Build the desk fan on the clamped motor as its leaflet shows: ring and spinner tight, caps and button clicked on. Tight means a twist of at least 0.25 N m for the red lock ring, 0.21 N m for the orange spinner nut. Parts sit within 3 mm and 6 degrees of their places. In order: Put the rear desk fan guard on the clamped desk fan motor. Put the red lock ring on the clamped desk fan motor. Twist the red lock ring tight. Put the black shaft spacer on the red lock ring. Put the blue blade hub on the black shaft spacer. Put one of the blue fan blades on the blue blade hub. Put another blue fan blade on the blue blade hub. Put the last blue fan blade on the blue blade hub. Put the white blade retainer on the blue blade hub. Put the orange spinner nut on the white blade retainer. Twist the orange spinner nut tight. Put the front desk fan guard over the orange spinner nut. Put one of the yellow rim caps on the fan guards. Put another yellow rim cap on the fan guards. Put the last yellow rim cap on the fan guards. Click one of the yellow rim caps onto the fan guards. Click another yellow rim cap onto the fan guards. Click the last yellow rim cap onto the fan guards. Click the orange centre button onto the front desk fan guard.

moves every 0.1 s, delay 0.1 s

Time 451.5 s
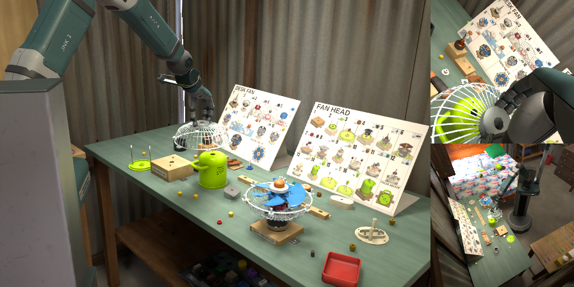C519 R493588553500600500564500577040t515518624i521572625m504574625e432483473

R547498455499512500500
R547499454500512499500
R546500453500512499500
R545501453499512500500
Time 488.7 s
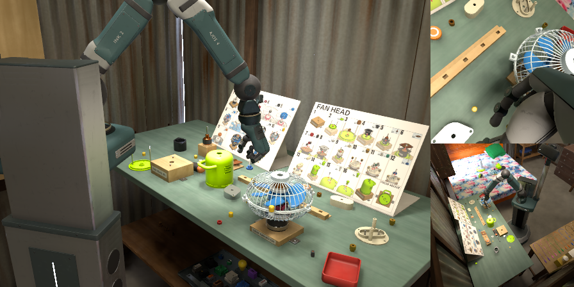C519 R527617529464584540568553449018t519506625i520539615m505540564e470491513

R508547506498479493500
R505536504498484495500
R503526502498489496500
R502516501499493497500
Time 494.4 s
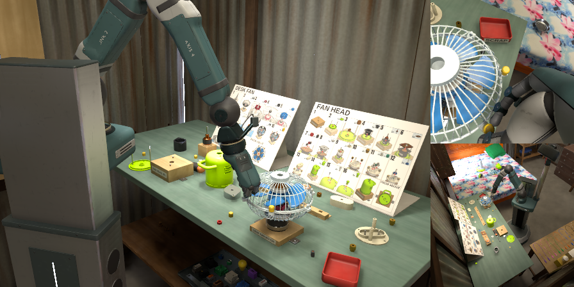C519 R520616482499586550541546421009t518516625i520540615m505540564e460484490

R500506500
R500507500
R500506500
R500504500
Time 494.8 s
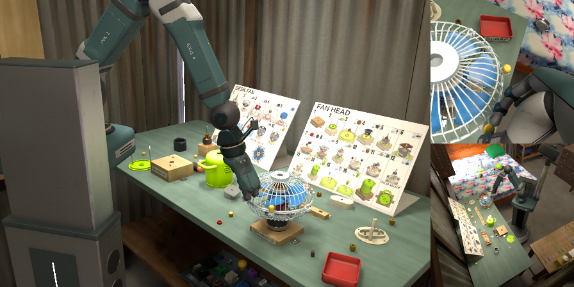C519 R520619482499586550541546422009t518516625i520540616m505540564e462485490

R500502500
R500501500
R500501500
R500501500
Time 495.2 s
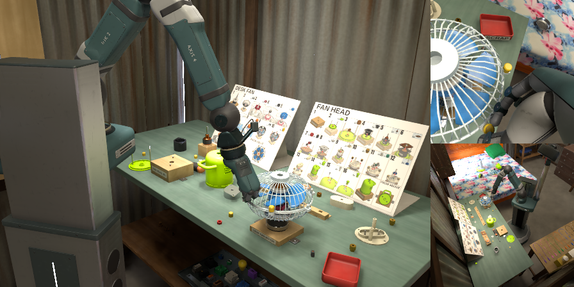C519 R520620482499586550541546421009t518516625i520540615m505540564e462486490

R499501500
hold
R500501499500501499500
hold
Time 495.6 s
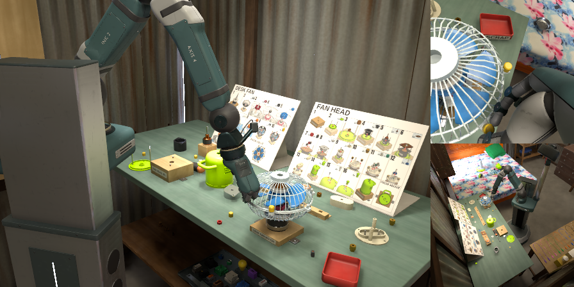C519 R520620482500586550541546421009t518516625i520540615m505540564e462486489

R501501500500500500500
Rt501502500
R500502501
Rt502502500
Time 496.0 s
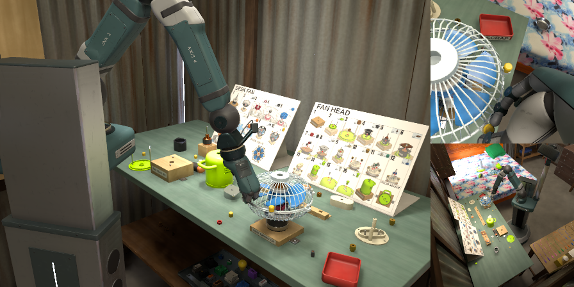C519 R520621482500586550541546421009t519516625i520540615m505540564e463486489

R500502500
R500501500
Rt500502500
hold
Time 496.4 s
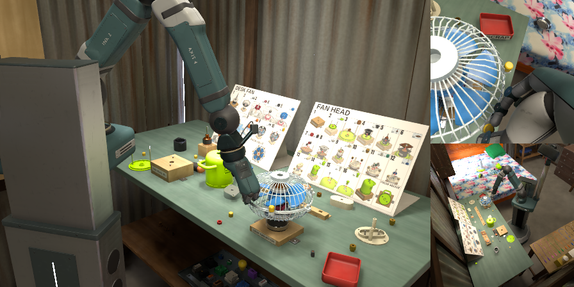C519 R520621482500586550541546421009t520516625i520540615m505540564e463487489

hold
Rt503493500
hold
Rt503493500
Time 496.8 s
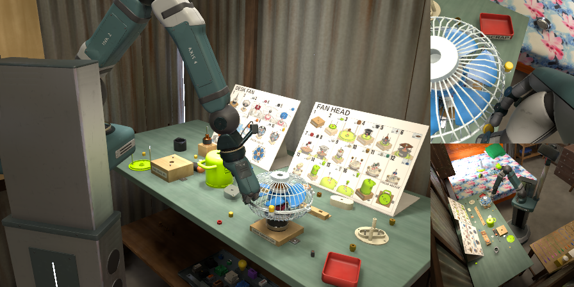C519 R520621482500586550541546421013t522512625i520539615m505540564e463487489

Rt500494500
Rt498494499
Rt498494499
hold
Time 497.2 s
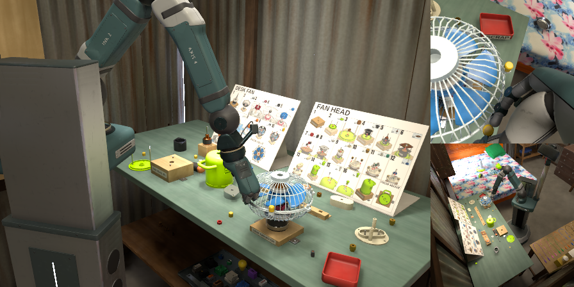C519 R520621482500586550541546421020t521505625i520539615m505540564e463487489

Rt499498500
hold
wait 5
R500499500
R500497500
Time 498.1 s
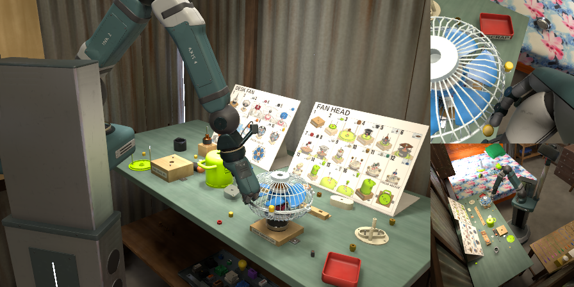C519 R520621482500586550541546421022t520503625i520539615m505540564e463486489

R500488501500498500500t500501500
R499479504499495500500t500502500
R495471515498488501500t500503500
R490468528497480501500
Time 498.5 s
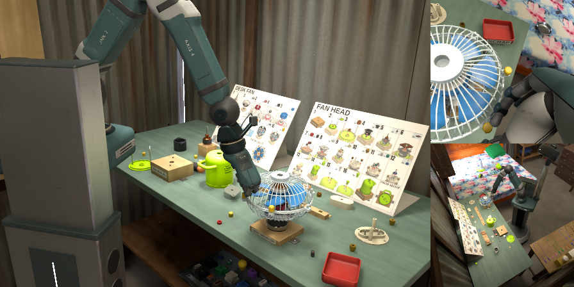C519 R519613485495587549548545425020t520504624i520539615m505540564e457482492

R485473542495473501500t499502500
R480482552495468501500
R476489558495465501500
R474494561495464501500
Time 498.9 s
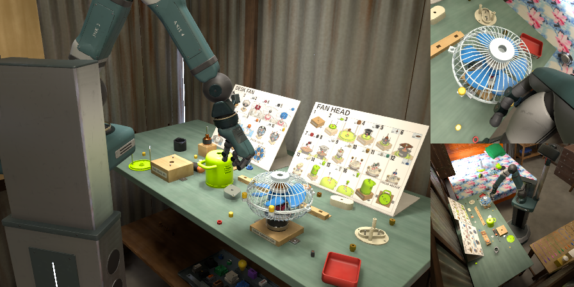C519 R510604504475590535577540451019t519506624i520539615m505540564e446475501

R473497564495462500500
R474498568495460500500
R477499572495459500500
R480500574495458499500
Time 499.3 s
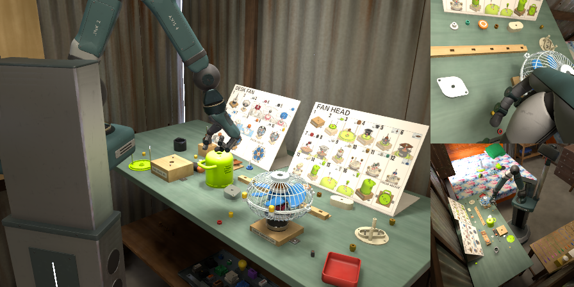C519 R499603530462592508593538499019t519506624i520539615m505540564e440473510

R484501577496458498500
R487502579496459498500
R490502578496461498500
R490503577496462497500
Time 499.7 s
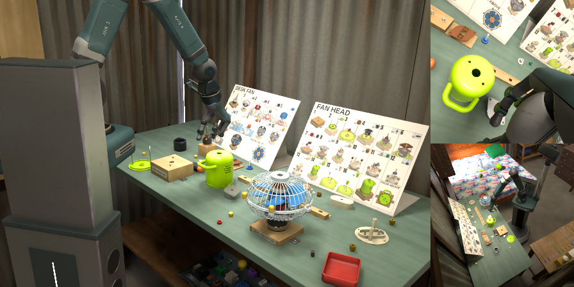C519 R495603560469593479577537551019t519506624i520539615m505540564e443476523

R489505576497464497500
R488506575497465496500
R486507573497466496500
R484509570497467496500
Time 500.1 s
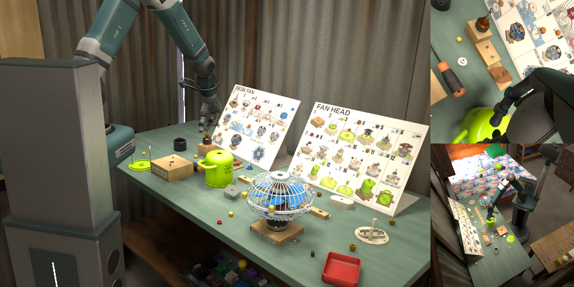C519 R493605590490592462543539582019t519506624i520539615m505540564e446483539

R482512568498468496500
R481515566498468495500
R479519563498469495500
R477523559498470495500
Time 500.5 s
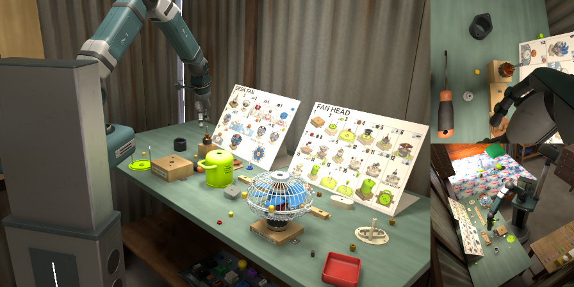C519 R487611617515590459503541591019t519506624i520539615m505540564e445495556

R477530552499472495500
R478538543499473495500
R482543530499476495500
R487543519499480496500
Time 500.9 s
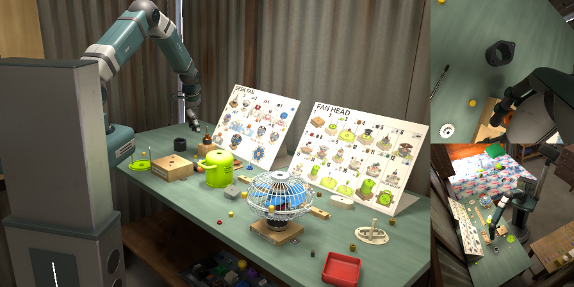C519 R479626636537587466470545584019t519506624i520539615m505540564e443509570

R491536511499486497500
R494527506500491498500
R496516503501494498500
R498508501
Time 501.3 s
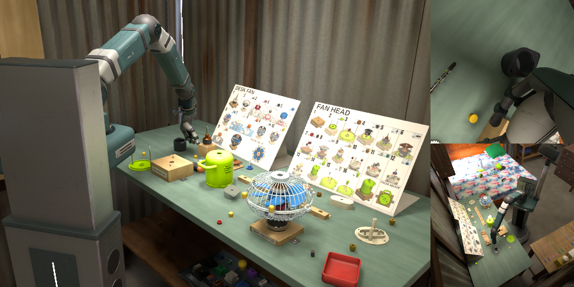C519 R477638639544585472459547578019t519506624i520539615m505540564e443517575

R499503500500499500500
hold
hold
R500500500
R500501500500501500500
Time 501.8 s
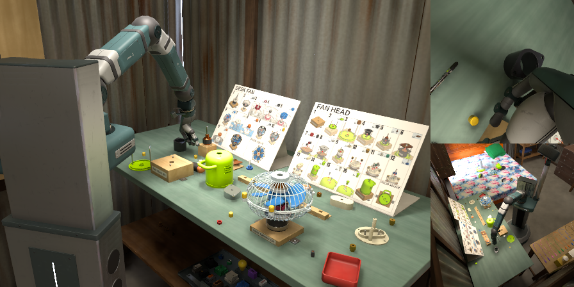C519 R477639640545585472458547578019t519506624i520539615m505540564e443518575

R501507501501507502500
R503513501501513503500
R504520501501516504500
R503524501501516504500
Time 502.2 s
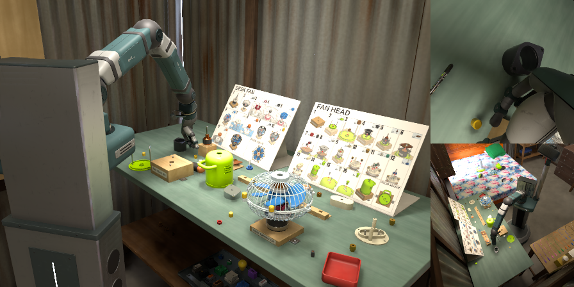C519 R477644640536587467469545584019t519506624i520539615m505540564e445523577

R502521501501510503500
R501514500
R500508498500500500500
R501503498500500500500
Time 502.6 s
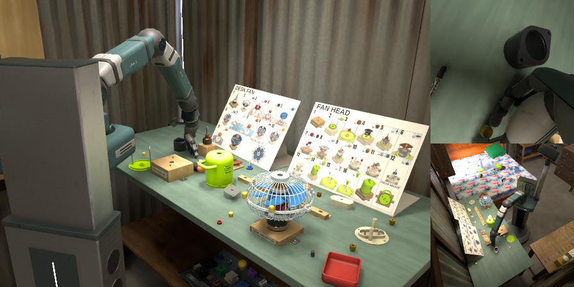C519 R478651640531588464476544587019t519506624i520539615m505540564e446528578

hold
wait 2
Rt498507500
hold
Rt498507500
